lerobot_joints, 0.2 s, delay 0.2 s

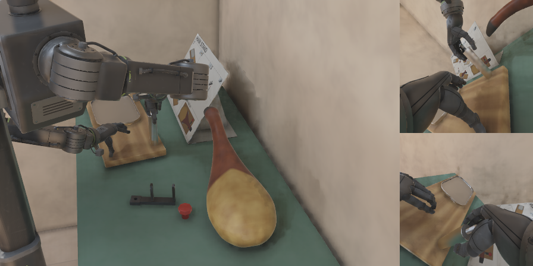R joints 70 -1 -109 74 65 -31 14, 437 180 139, 0 0 -100, 28 96 0, 43, tips 12 11 104, 18 67 105, 3 67 105, -11 68 102, -23 70 91. L joints -37 13 -19 110 -80 -40 95, 319 213 63, 48 17 -86, -81 -29 -51, 81, tips 13 12 100, 18 -89 104, 3 -90 105, -10 -90 102, -24 -88 86. Torso joints 886. Base. Camera -203 -1006 909, 49 69 -53, 81 -58 -1
{"right_j1.pos": 70.2, "right_j2.pos": -1.1, "right_j3.pos": -108.8, "right_j4.pos": 74.2, "right_j5.pos": 65.4, "right_j6.pos": -31.4, "right_j7.pos": 14.0, "right_grip.pos": 54, "right_thumb_x.pos": 12.3, "right_thumb_y.pos": 11.3, "right_thumb_z.pos": 104.3, "right_index_x.pos": 17.9, "right_index_y.pos": 67.3, "right_index_z.pos": 105.5, "right_middle_x.pos": 2.9, "right_middle_y.pos": 67.4, "right_middle_z.pos": 105.4, "right_ring_x.pos": -10.5, "right_ring_y.pos": 67.6, "right_ring_z.pos": 102.1, "right_little_x.pos": -22.7, "right_little_y.pos": 69.5, "right_little_z.pos": 91.4, "left_j1.pos": -37.4, "left_j2.pos": 13.5, "left_j3.pos": -18.9, "left_j4.pos": 109.6, "left_j5.pos": -80.4, "left_j6.pos": -40.1, "left_j7.pos": 95.0, "left_grip.pos": 100, "left_thumb_x.pos": 13.1, "left_thumb_y.pos": 12.4, "left_thumb_z.pos": 100.5, "left_index_x.pos": 17.7, "left_index_y.pos": -89.1, "left_index_z.pos": 104.2, "left_middle_x.pos": 3.4, "left_middle_y.pos": -89.7, "left_middle_z.pos": 105.2, "left_ring_x.pos": -10.5, "left_ring_y.pos": -90.1, "left_ring_z.pos": 102.1, "left_little_x.pos": -23.6, "left_little_y.pos": -88.0, "left_little_z.pos": 85.7, "t1.pos": 886.1, "forward.pos": 0.0, "left.pos": 0.0, "turn_left.pos": 0.0}

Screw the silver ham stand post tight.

{"right_j1.pos": 70.3, "right_j2.pos": -1.2, "right_j3.pos": -108.8, "right_j4.pos": 74.2, "right_j5.pos": 65.8, "right_j6.pos": -31.5, "right_j7.pos": 13.6, "right_grip.pos": 42, "right_thumb_x.pos": 12.3, "right_thumb_y.pos": 16.3, "right_thumb_z.pos": 104.3, "right_index_x.pos": 17.9, "right_index_y.pos": 62.3, "right_index_z.pos": 105.5, "right_middle_x.pos": 2.9, "right_middle_y.pos": 62.4, "right_middle_z.pos": 105.4, "right_ring_x.pos": -10.5, "right_ring_y.pos": 62.7, "right_ring_z.pos": 102.1, "right_little_x.pos": -22.7, "right_little_y.pos": 63.6, "right_little_z.pos": 91.4, "left_j1.pos": -37.4, "left_j2.pos": 13.4, "left_j3.pos": -19.0, "left_j4.pos": 109.4, "left_j5.pos": -80.7, "left_j6.pos": -40.1, "left_j7.pos": 95.3, "left_grip.pos": 100, "left_thumb_x.pos": 13.2, "left_thumb_y.pos": 13.4, "left_thumb_z.pos": 100.2, "left_index_x.pos": 17.8, "left_index_y.pos": -89.0, "left_index_z.pos": 104.3, "left_middle_x.pos": 3.3, "left_middle_y.pos": -89.5, "left_middle_z.pos": 105.3, "left_ring_x.pos": -10.6, "left_ring_y.pos": -90.1, "left_ring_z.pos": 102.1, "left_little_x.pos": -23.6, "left_little_y.pos": -87.9, "left_little_z.pos": 85.7, "t1.pos": 886.0, "forward.pos": 0.0, "left.pos": 0.0, "turn_left.pos": 0.0}
